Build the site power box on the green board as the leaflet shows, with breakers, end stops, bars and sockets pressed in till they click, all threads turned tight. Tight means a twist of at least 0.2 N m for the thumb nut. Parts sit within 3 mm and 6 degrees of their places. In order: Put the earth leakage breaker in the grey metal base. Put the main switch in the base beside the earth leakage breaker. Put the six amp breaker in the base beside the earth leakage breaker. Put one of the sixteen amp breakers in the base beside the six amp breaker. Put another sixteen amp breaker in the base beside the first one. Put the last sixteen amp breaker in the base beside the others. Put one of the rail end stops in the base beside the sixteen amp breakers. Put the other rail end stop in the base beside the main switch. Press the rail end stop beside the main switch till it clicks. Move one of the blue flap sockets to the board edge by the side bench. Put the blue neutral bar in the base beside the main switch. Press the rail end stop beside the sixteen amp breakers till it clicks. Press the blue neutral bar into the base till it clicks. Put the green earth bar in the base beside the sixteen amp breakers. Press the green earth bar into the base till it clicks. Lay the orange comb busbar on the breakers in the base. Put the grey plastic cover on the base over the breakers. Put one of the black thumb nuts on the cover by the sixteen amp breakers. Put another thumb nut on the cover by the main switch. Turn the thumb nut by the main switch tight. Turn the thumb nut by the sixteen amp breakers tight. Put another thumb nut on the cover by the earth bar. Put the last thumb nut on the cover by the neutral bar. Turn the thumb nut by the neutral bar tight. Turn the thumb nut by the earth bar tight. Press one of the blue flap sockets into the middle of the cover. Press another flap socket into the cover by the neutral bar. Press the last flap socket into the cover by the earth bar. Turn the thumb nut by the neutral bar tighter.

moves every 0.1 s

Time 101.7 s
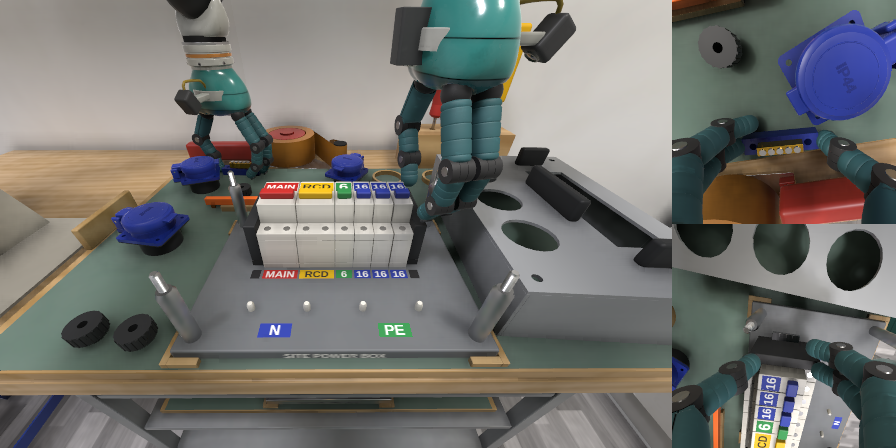C537 R517532308500600501520501402040t500471645i512526646m488531646e582443288 L452550356500600499402500522055t500536646i512470646m488459647e427458295 E500537

Rt500499500m500498500
Lt500490498i500502500m500514498
Lt500491498i500499500m500513498
Rm500499500 Lt500493499i500498501m500511499
R500502500 Lt500494499i500497500
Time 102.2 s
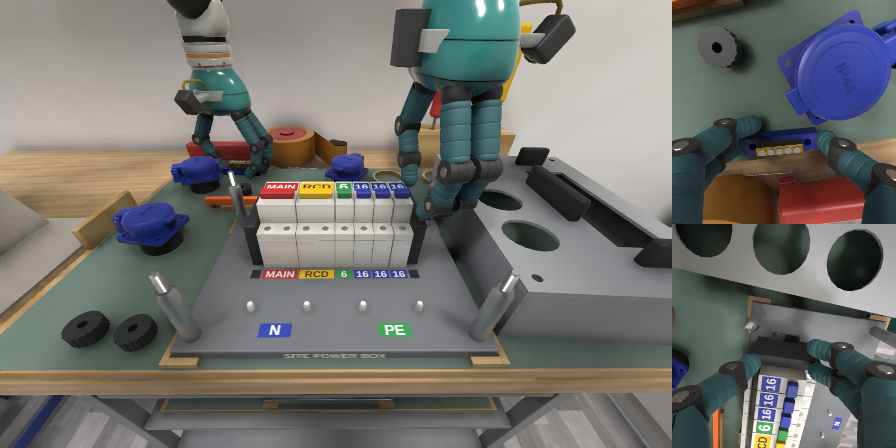C537 R517532308500600501520501402040t500471645i512528646m488529646e582443288 L452550356500600499402500522054t500536645i512472646m488459647e427458295 E500537

R500503500500499500500
R500506500 Li500499500
R500509500 Lt500491499i500501500m500515499
R500511499 Lt500488498i500503500m500517498
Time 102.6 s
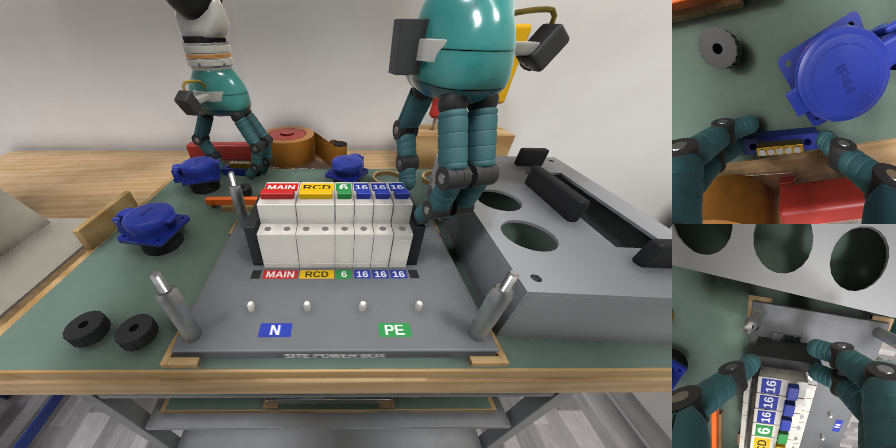C537 R517534309499600501521501402040t500471645i512528646m488529645e582444289 L452550356500600499402500522054t500536645i512471646m488459647e427458295 E500537

R501513499 Lt500487498i500504500
R501513499t500500501 Lt500488498m500516498
Rm500499502 Lt500490499i500501500m500514499
Lt500492499i500497500m500512499
Rm500499503 Lt500494499i500495500m500510499
